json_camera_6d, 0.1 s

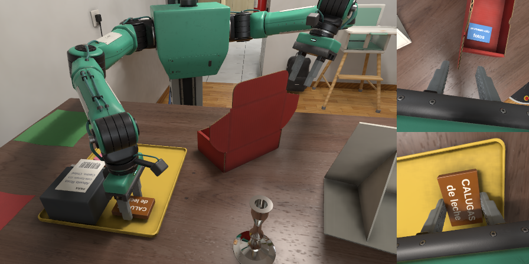R -160 175 623, 2 84 55, -17 54 -82, 54. L 296 -153 745, -33 89 32, -53 -45 72, 44. Base. Camera 504, -2 -84 -54
{"right": {"position": [-0.160, 0.175, 0.623], "rotation": [0.985, 0.076, -0.153, -0.170, 0.541, -0.824], "gripper": 0.054}, "left": {"position": [0.296, -0.153, 0.745], "rotation": [-0.783, -0.066, -0.619, -0.530, -0.449, 0.719], "gripper": 0.044}, "base": [0.000, 0.000, 0.000]}

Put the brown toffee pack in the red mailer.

{"right": {"position": [-0.158, 0.133, 0.605], "rotation": [0.981, 0.087, -0.171, -0.191, 0.539, -0.820], "gripper": 0.049}, "left": {"position": [0.296, -0.153, 0.745], "rotation": [-0.783, -0.066, -0.619, -0.530, -0.449, 0.719], "gripper": 0.044}, "base": [0.000, 0.000, 0.000]}
